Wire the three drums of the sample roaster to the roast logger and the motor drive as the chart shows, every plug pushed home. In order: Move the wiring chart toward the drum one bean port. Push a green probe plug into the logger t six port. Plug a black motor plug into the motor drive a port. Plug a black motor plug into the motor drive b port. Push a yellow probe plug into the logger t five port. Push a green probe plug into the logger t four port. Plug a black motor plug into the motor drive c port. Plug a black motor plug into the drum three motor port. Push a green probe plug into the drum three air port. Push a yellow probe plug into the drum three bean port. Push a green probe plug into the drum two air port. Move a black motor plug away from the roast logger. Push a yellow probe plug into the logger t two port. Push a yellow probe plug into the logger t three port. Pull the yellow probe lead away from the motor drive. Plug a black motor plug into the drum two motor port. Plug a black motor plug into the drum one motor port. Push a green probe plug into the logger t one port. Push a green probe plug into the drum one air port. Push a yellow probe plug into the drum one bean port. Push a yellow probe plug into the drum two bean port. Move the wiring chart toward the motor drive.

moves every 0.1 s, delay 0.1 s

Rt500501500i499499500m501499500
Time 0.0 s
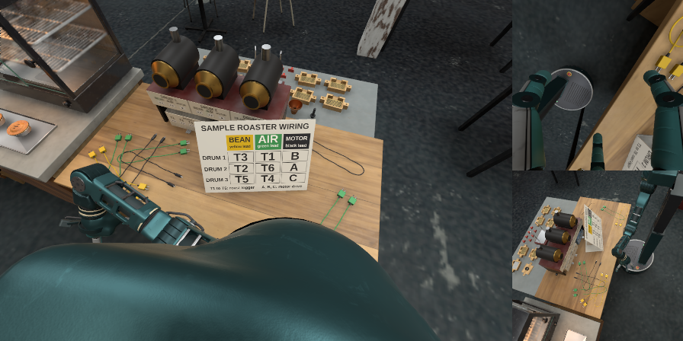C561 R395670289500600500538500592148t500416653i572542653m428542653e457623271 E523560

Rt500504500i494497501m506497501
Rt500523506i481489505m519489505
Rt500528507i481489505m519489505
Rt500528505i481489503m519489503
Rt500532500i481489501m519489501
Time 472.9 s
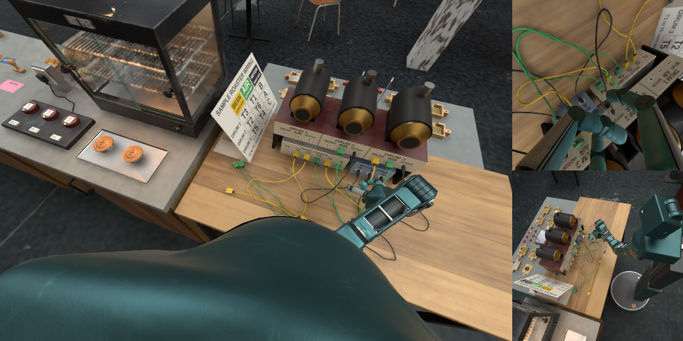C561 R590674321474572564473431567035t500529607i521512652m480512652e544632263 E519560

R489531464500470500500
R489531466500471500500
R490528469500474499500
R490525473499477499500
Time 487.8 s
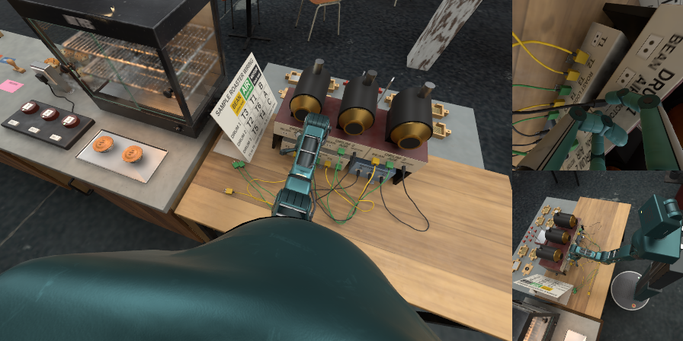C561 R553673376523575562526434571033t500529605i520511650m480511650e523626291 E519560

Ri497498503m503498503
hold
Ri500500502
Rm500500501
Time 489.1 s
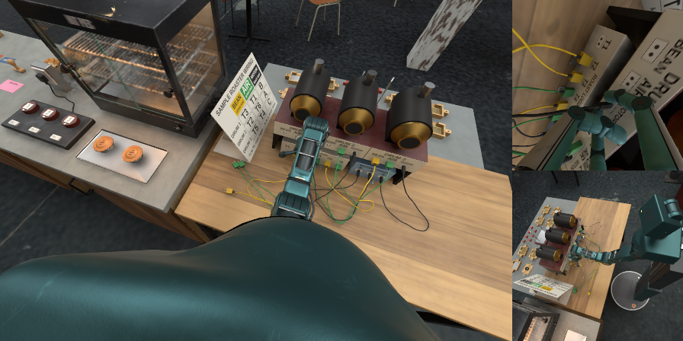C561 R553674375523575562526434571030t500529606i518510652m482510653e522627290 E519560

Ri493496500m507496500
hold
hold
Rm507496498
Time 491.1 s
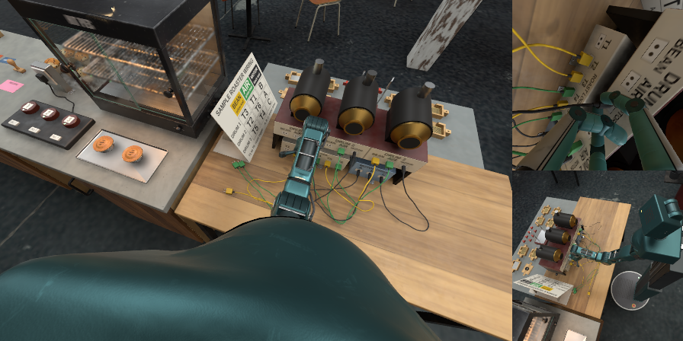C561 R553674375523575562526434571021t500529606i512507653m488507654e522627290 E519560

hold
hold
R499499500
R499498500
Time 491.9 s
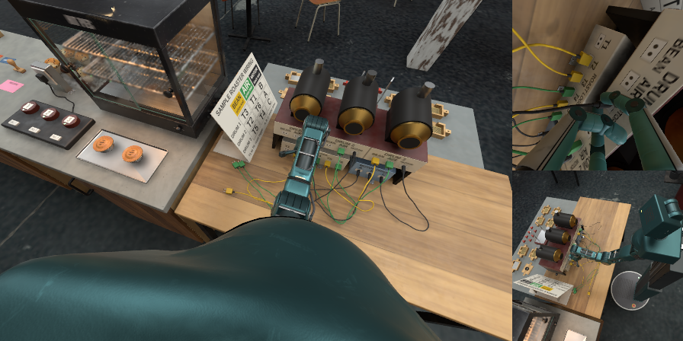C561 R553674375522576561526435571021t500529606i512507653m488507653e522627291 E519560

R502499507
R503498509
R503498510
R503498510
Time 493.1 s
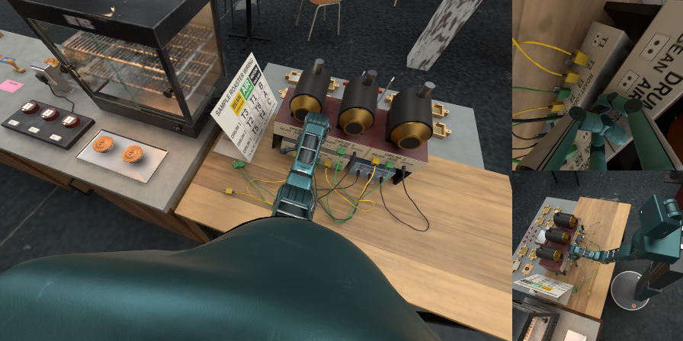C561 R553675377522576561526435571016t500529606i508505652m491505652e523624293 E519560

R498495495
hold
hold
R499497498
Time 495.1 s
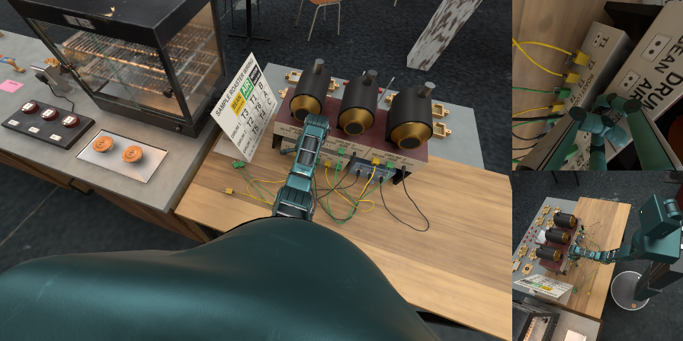C561 R554675377522576562526435571019t500529606i510506650m490506650e523625292 E519560

Rt500499499i508504499m492504499
Rt500499498i508504499m492504499
Ri505503500m495503500
Rt500500499i501500502m499500502
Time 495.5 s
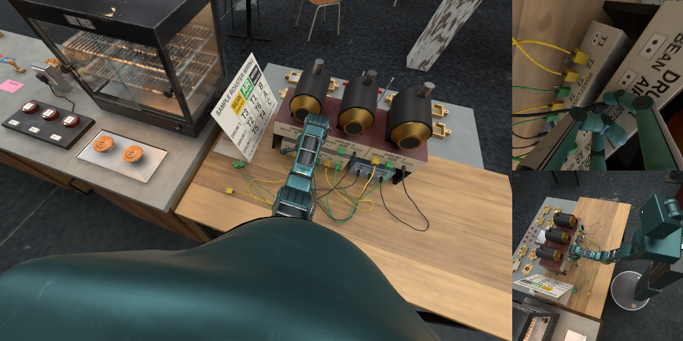C561 R554674378523575562526434571031t500529604i518510649m482511650e523625293 E519560

Ri498499502m502499502
Rt500501501i498499502
Rm502499501
Rt500500502
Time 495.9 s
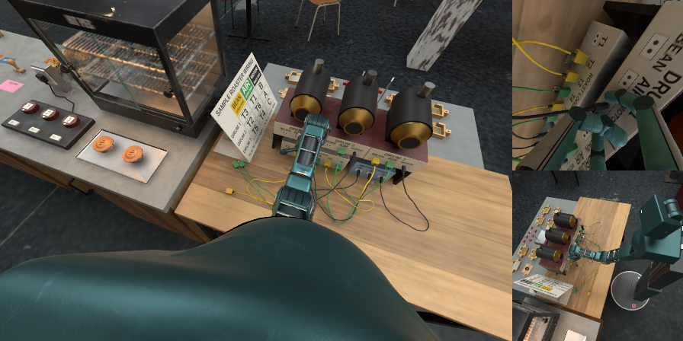C561 R554674378523575562526434571030t500529605i518510652m482510652e523625292 E519560

hold
Rt500500501
hold
hold
R500501500
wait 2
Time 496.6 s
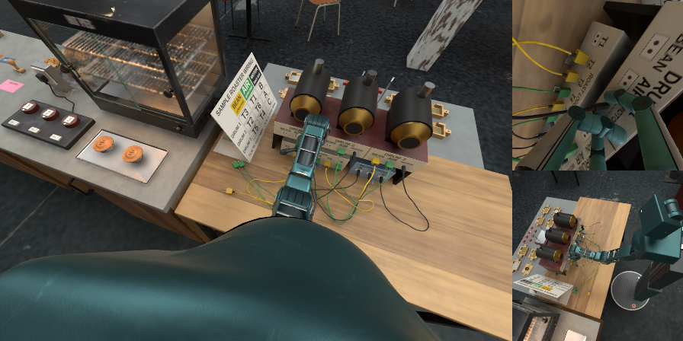C561 R554675378523575562526434571030t500529606i518510652m483510653e523625292 E519560

hold
R498499496
R497498492
R497498492
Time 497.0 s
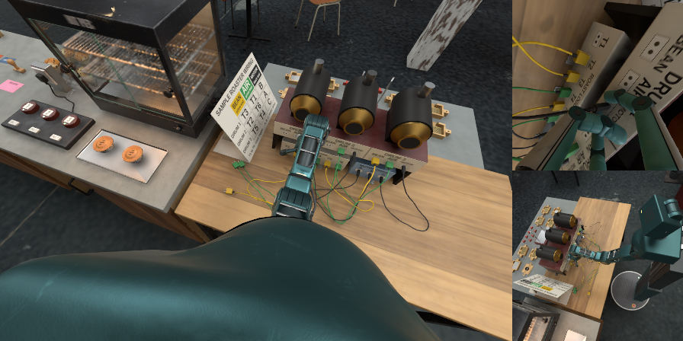C561 R553674376523575562526434571030t500530606i518510652m483510653e523626291 E519560

R498498494
R499499497
hold
R500500500
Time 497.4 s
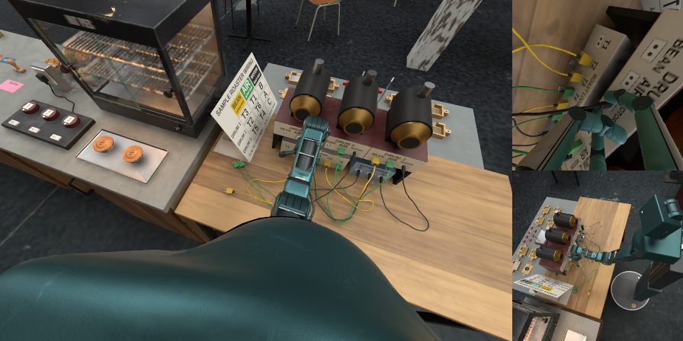C561 R553674375523575562526434571030t500529606i518510652m483510653e522627290 E519560

hold
hold
Ri493496500m507496500
hold
hold
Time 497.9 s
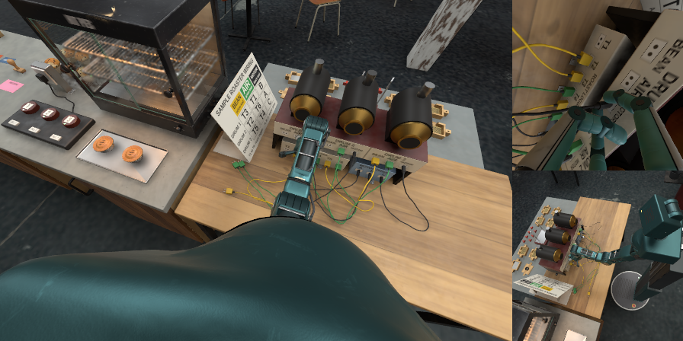C561 R553674375523575562526434571024t500529606i513508653m487508654e522627290 E519560

Ri496498500m507496498
Ri494497499m510494497
Ri492495498m512493495
Ri490494496m513493493
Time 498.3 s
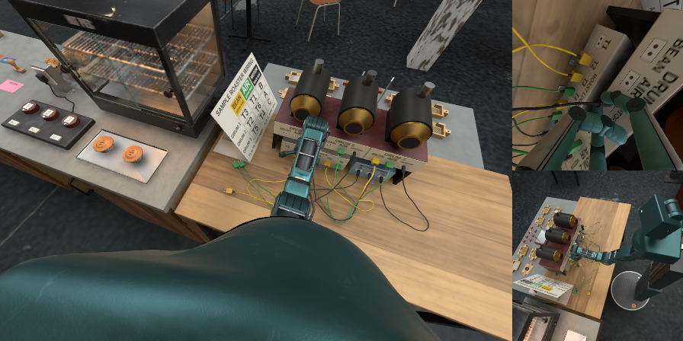C561 R553674375523575562526434571022t500530606i513507654m488507654e522627290 E519560

Ri488493494
Ri486492492m512493493
Rm511494493
hold
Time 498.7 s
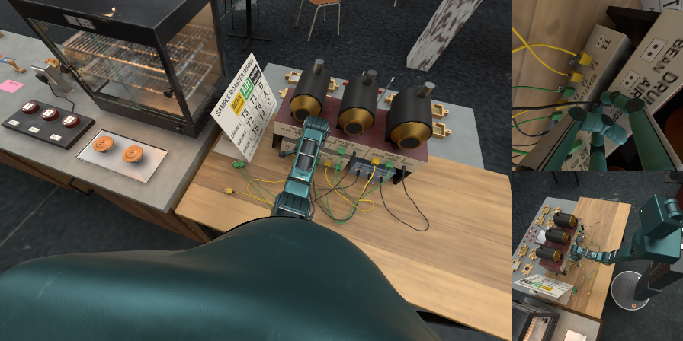C561 R552674375523575562526434571022t500529606i512507654m488507654e522627290 E519560

hold
Ri485492491m515491491
Rm516491490
Ri485491491
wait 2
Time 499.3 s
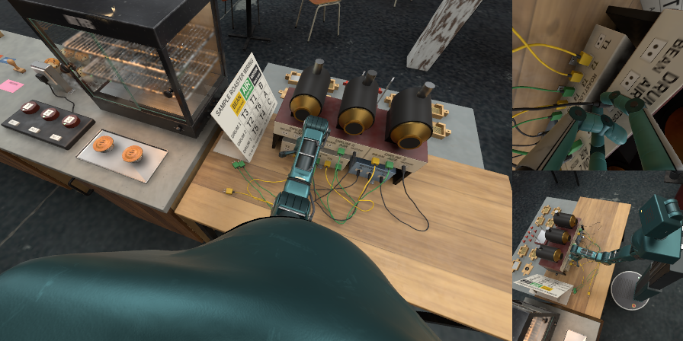C561 R553674375523575562526434571021t500529606i512507653m488507653e522627290 E519560

Rt500500499m516491491
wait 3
R500499500
R500498500
R500498501
R501498502
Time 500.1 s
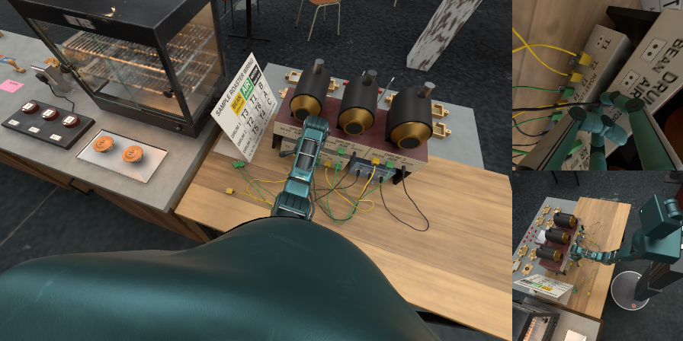C561 R553674375522575562526434571021t500529605i512507653m488507653e522627290 E519560

R501499504
R502499505
R503498507
R503498509
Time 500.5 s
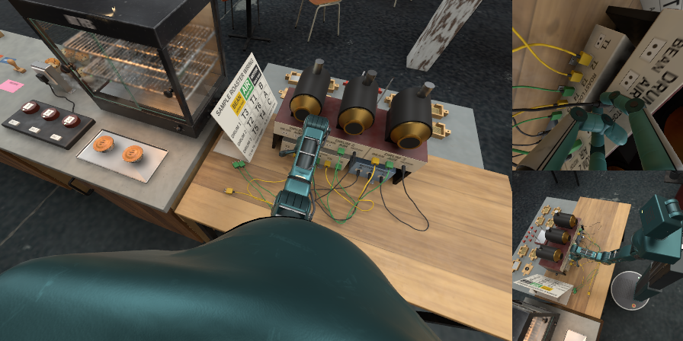C560 R553674375522576561526435571021t500529605i511507653m488507653e523626291 E519560

R503498510
R504499511
R504498512
R504498513t500500501
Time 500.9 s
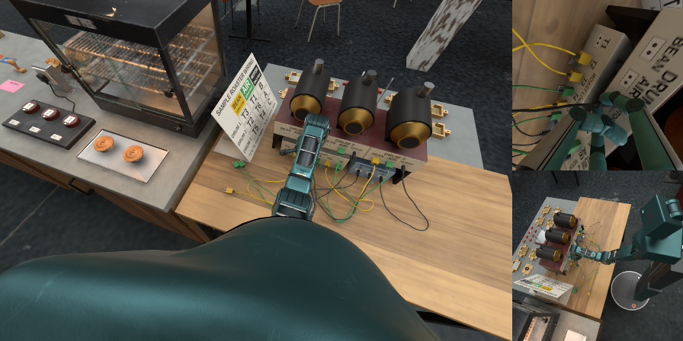C560 R553674377522576561526435572021t500530605i511506653m488507653e523625293 E519560

R505498514
hold
R504499511
R504499510t500500498
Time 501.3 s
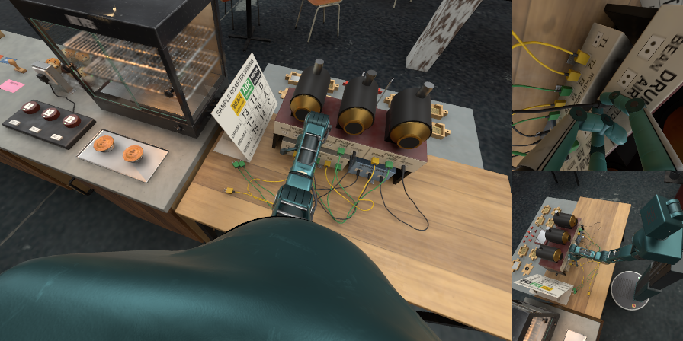C560 R554673378522576561526435572021t500529606i511506653m488507653e524624294 E519560

R502499506
R501500501
R500500501
hold
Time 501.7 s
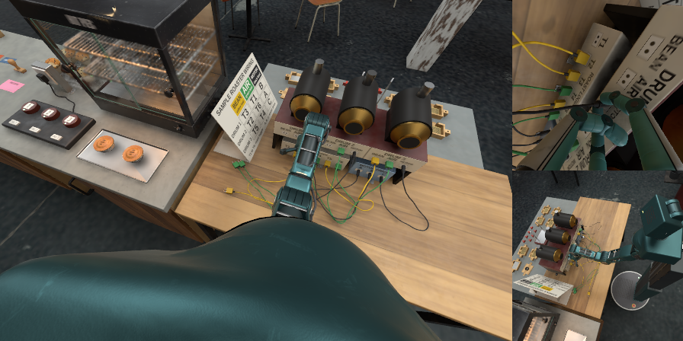C561 R553673376522576562526435571021t500530604i512507653m488507653e523626292 E519560

hold
R501500502t500500502i503501499m498501499
Ri508504499m492504499
R501500502
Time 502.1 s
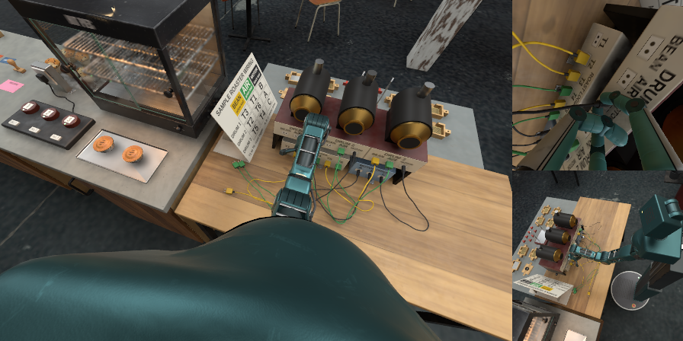C561 R553673377523575562526434571025t500530606i514508652m486508652e523625292 E519560

Ri508504499m492504499
Rt500500498i510506500m491505500
Rt500499498i507504501
Rm496502501
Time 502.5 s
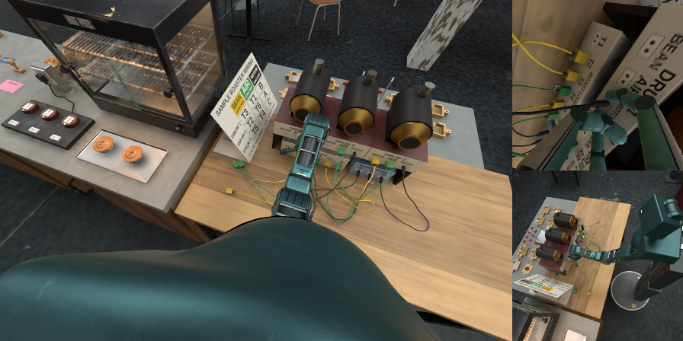C561 R553673377523575562526434571039t500529605i523513652m477513652e523625292 E519560

hold
hold
Rt500501501
hold
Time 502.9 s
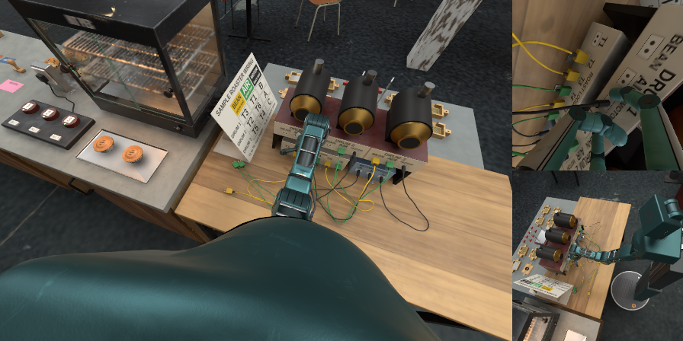C561 R553673377523575562526434571042t500529605i526515653m475515653e523625292 E519560

R499497499t500501502
R499493497
R494489495500499500500
R486487494500496500500
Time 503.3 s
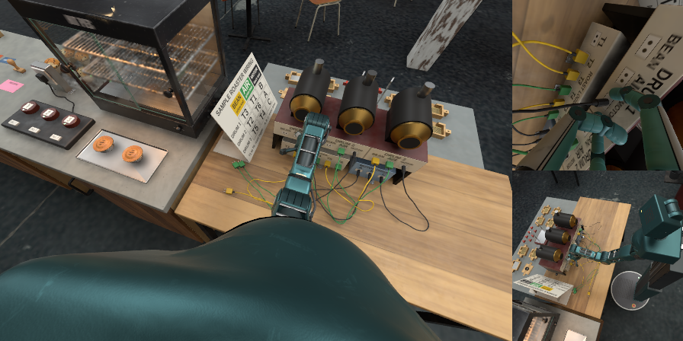C561 R553671376522575562526434571043t500530606i526515653m475515653e522626291 E519560

R476490495500492499500
R468496497500488499500
R461507497500485500500
R455517496500483500500
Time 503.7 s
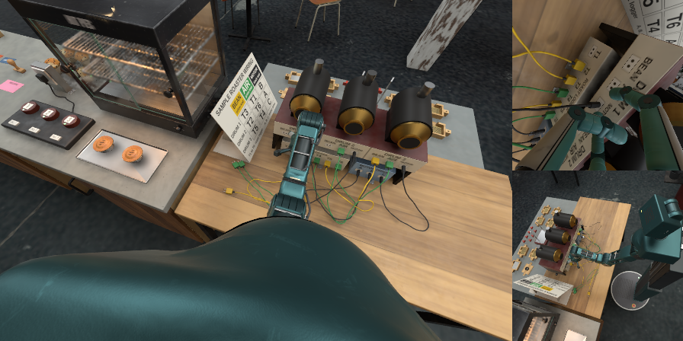C561 R542668374515575564515434573043t500530607i526515653m475515653e518629288 E519560

R450525493500482500500
R448529491499481500500
R448531490499480501500
R449532490499480501500
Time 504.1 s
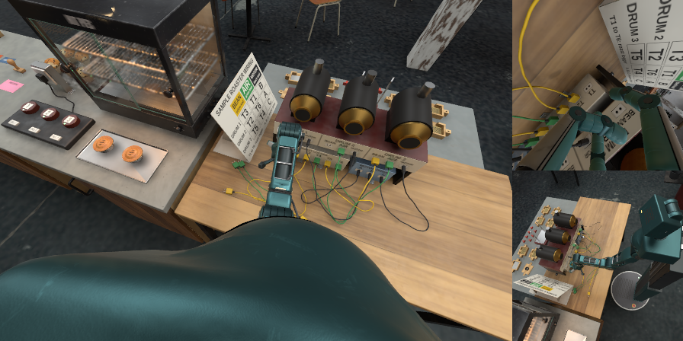C561 R520679371497576565495435576043t500530606i526515653m475515653e510634282 E519560

R452530490499482500500
R456527491500484500500
R462523492500486500500
R469520493499488500500
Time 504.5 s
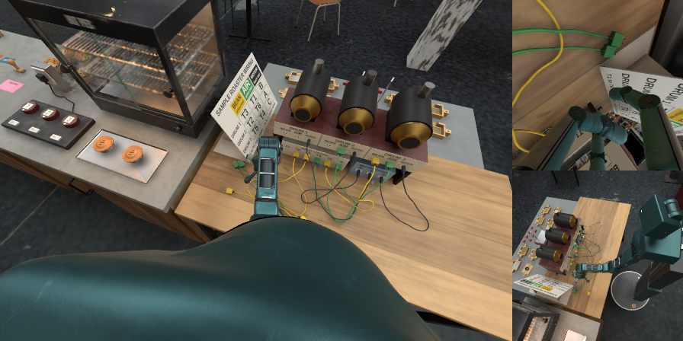C561 R498692367480576562475435572042t500530607i526515653m475515653e505636278 E519560

R476515495499491500500
R482511497500493501500
R488507498500495501500
R493504498
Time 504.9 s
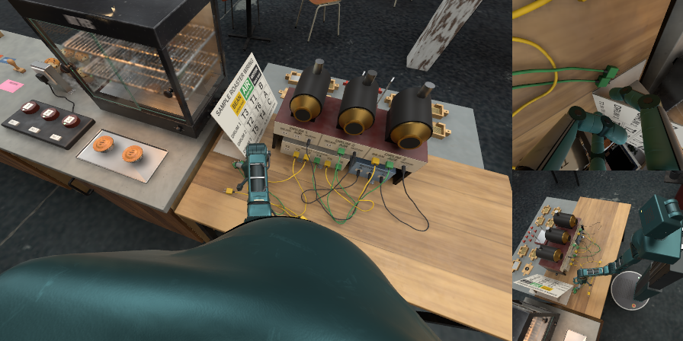C561 R490698365473577558467436569043t500530607i526515653m475515653e503636278 E519560

R497502499500499500500
hold
hold
hold
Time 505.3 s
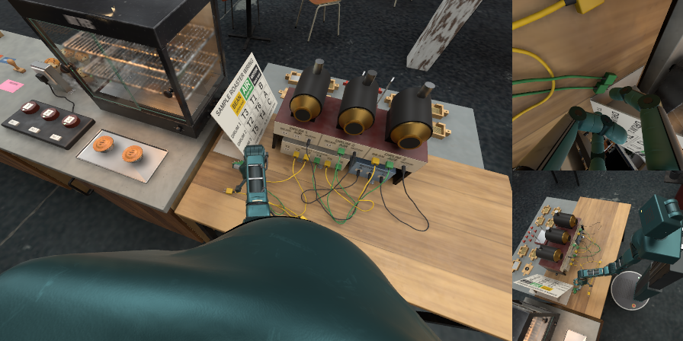C561 R489698365472577558467436569043t500530607i526515653m475515653e503636278 E519560

Ri490494500m510494500
hold
hold
hold
hold
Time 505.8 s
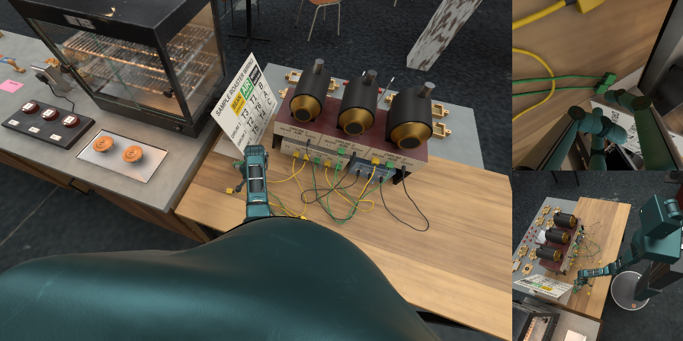C561 R489698365472577558467436569027t500530607i516509653m485509653e503636278 E519560

hold
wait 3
R500503501500499500500
R500507503500498500500
R501511504500498500500
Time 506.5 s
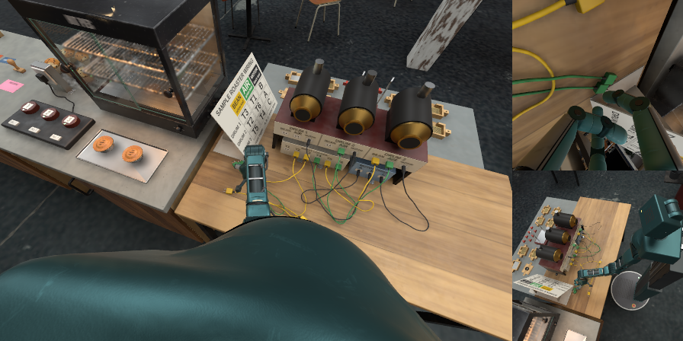C561 R489699365472576558466436569027t500530607i516509653m485509653e503636279 E519560

R501513504500498500500
R501513503
R500512502
R500511501
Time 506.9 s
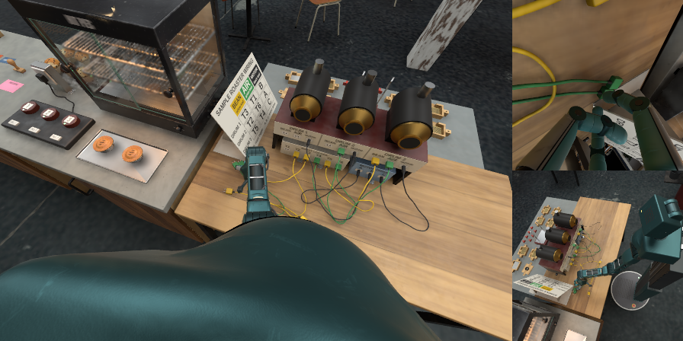C561 R489705366470577557465436568027t500530607i516509653m485509653e503634281 E519560

R500508500
R500505500500499500500
R500503500
hold
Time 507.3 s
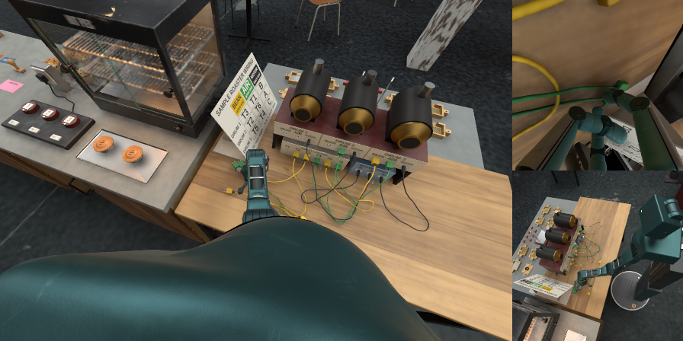C561 R489707367470576557464436567027t500530607i516509653m485509653e503634282 E519560

R500501500
hold
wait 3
Ri492495500m508495500
Ri484491491m516491491
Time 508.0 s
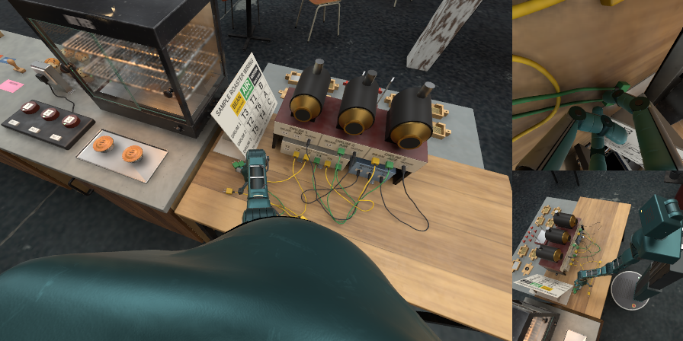C561 R489708367470577557464436568027t500530607i515509653m485509653e503634283 E519560

Ri484491490m516491490
Ri487493491m512493491
Ri485491489m515491489
hold
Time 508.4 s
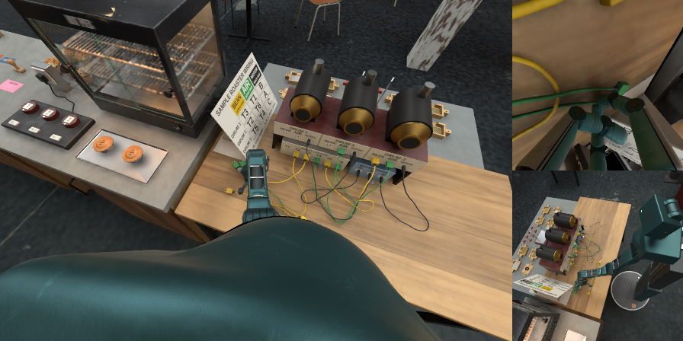C561 R489708367470577557464436568015t500530607i508504650m493504649e503634283 E519560

Rt500499498
hold
Rt500499498
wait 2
R501499497
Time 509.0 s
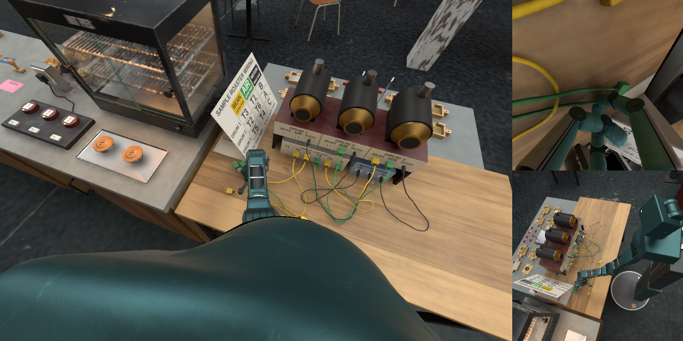C561 R489708367470577557464436568014t500529604i508504650m493504649e503634283 E519560

R503499494
R507499491
R510499490
R513500489
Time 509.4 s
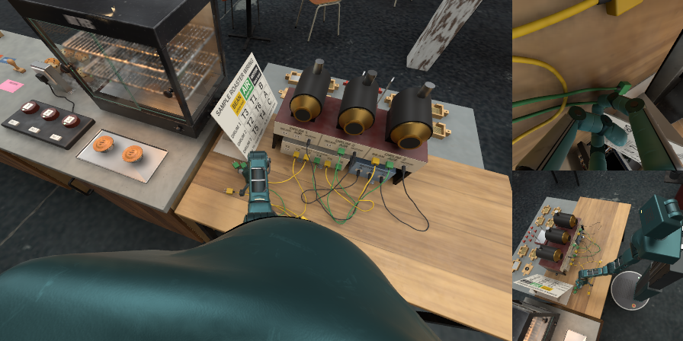C561 R492707363470577557464436568014t500528604i508504650m493504649e504636279 E519560

R515499491500501500500
R516500493
R517500495500502500500
R515500496
